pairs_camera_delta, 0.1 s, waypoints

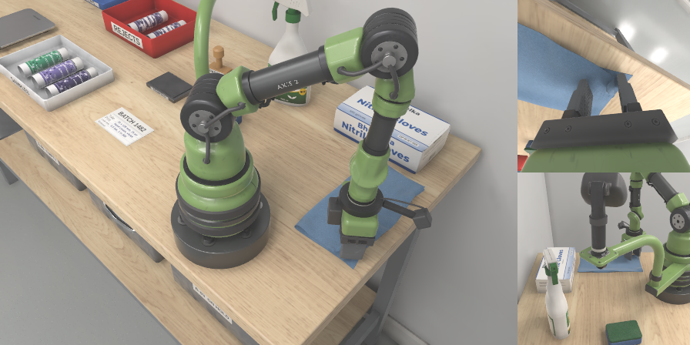R 162 119 830, 0 71 70, -10 70 -71, 42. Camera 1590, 0 -71 -70

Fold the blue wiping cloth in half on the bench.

position x=-3 y=+21 z=-18 rotation rx=+0.0 ry=-0.1 rz=-0.1
